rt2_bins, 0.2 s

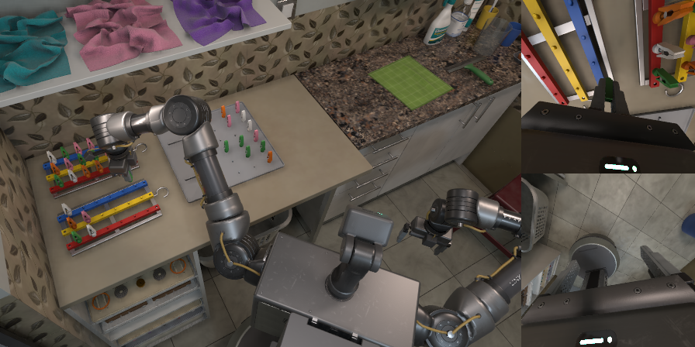R 387 -244 882, 0 0 -100, 0 -100 0, 110. L 250 724 928, 0 0 -100, 93 38 0, 11. Base. Camera -297 114 1977, 56 16 -81, 34 -94 6

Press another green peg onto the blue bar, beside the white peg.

0 128 128 128 128 128 128 0 99 146 130 127 127 155 255 128 128 128
